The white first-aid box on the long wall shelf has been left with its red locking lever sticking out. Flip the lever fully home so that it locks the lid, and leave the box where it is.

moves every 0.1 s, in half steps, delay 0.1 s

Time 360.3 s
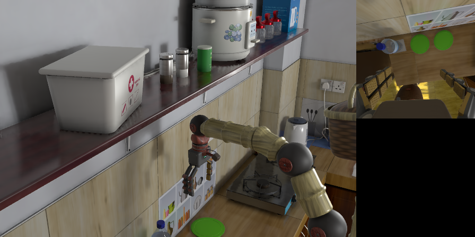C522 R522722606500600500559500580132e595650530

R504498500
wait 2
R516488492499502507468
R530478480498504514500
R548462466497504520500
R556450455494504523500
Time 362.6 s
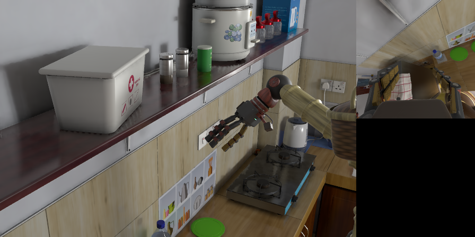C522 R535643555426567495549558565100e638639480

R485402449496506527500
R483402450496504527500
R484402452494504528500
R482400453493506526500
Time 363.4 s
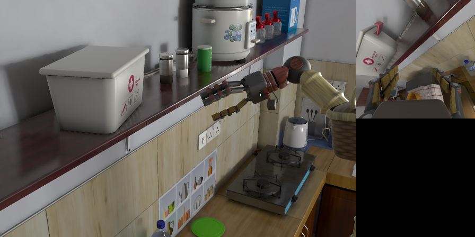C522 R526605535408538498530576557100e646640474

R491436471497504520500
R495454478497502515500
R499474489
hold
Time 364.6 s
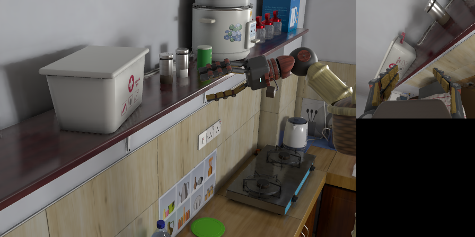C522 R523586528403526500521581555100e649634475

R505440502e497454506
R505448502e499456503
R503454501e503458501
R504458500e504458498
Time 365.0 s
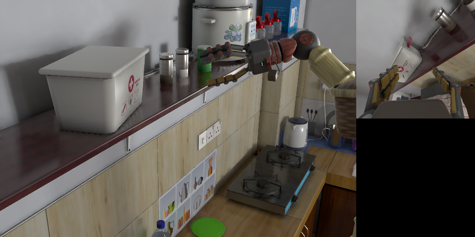C522 R523575528403526500522581555100e648624476

R505458502e504458498
R505454502e502456499
R505452502e502456499
R505460502e505458497
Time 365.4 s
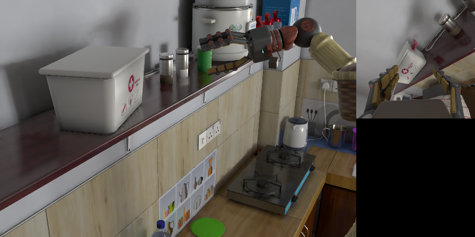C522 R523567528403526500522581555100e648614475

R505474502e508466494
hold
R506494499
hold
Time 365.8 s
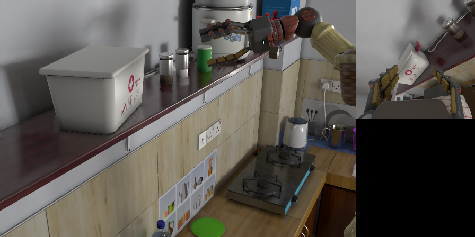C522 R523563528403526499522581555100e649610475

hold
hold
R489496513
R467496524
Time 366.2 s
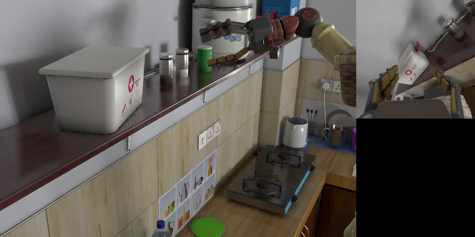C522 R522562529403526500522581555100e648610476

R445498538
R433498544
R428498549
R431498545
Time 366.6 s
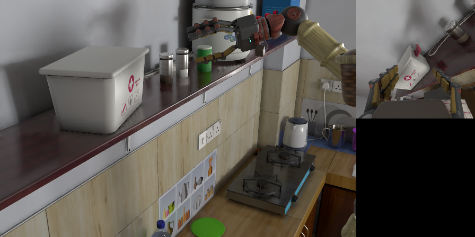C522 R511562536404527500522581555100e638607486

R444496536
R464494526
R488492511
R504494503
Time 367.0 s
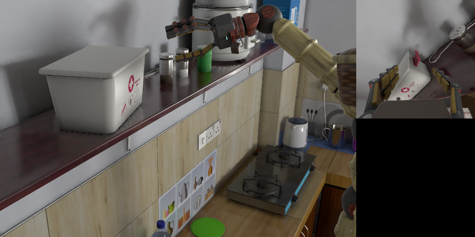C522 R498563544404527499522581555100e630607492

hold
R507496501501500502500
R502498504
hold
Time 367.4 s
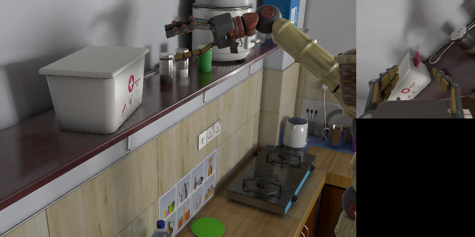C522 R499562543403526500521581555100e631607492

hold
hold
R511494499
R513492500
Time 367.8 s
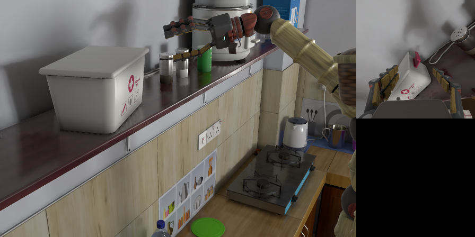C522 R498562543403526499521581555100e631607492

R512492501
hold
hold
hold
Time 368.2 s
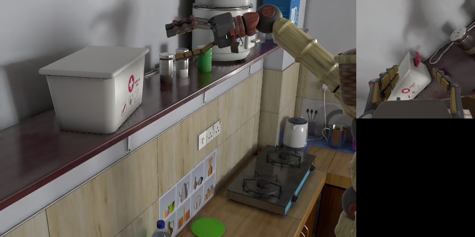C522 R499562543403526499521581555100e631607492

R503498501500500500505
R494500497
R479504495
R460508492
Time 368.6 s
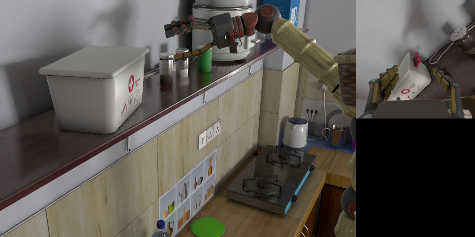C522 R497562543403526500521581555100e630607493

R444514493
R435516493
R433512492
R435510493
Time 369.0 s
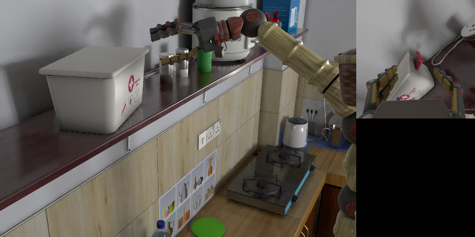C522 R484566541404526500522581555105e622607498

R436508495
R443504498
R450502499501500502491
R461500502
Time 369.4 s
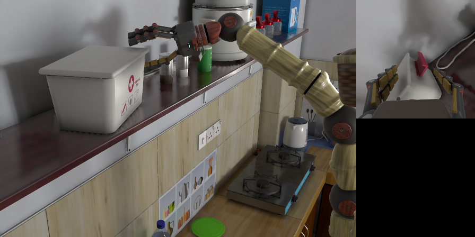C522 R468568540404526500522580555105e612608502

R471498501501500502485
R486498503505498502500
R496502502513496502480
R503500501514496502500
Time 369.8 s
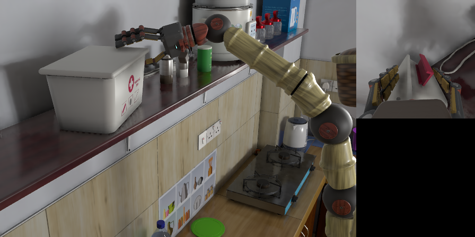C522 R463568541403526500521579558094e608609504

R503506501515498499485
R501506502521498498500
R499506503527498495490
R499504503529496494490
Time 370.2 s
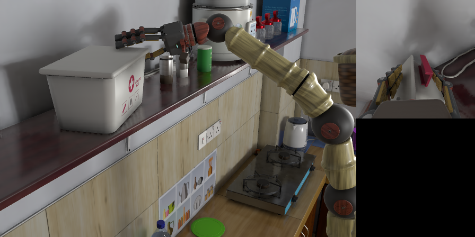C522 R464565540403523502518572567078e608609503

R500504500529496494490
R500506500526498493491
R500506500523500492490
R501506497521500493490
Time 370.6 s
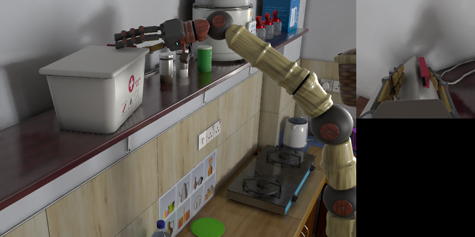C522 R464562539403523505518560578064e607609503

R500508500517500493490
R500510500514500493500
R501510497514500493490
R501510497512500494490
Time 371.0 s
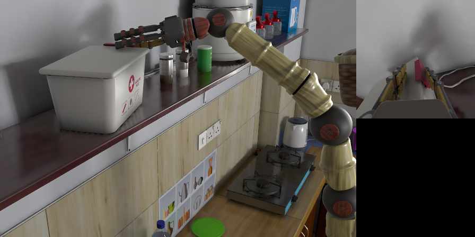C522 R464561538403523508520552583054e607609502

R500510496511500494490
R500510496509500495490
R500512496506498495490
hold
